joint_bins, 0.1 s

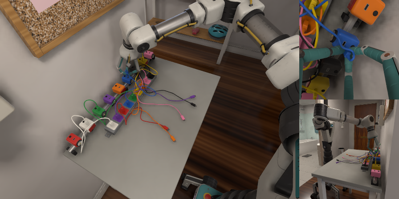R joints 112 50 -112 102 80 -71 55, 708 -295 101, 31 -8 -95, 95 0 31, 1, tips 0 -15 198, 4 0 200, -3 0 200. Torso joints 276. Base. Camera 277 201 681, 32 -53 -79, -88 -47 -4

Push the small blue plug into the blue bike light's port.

128 128 127 129 125 129 130 80 128 128 128 128 128 128 128 128 128 128 128 128 128
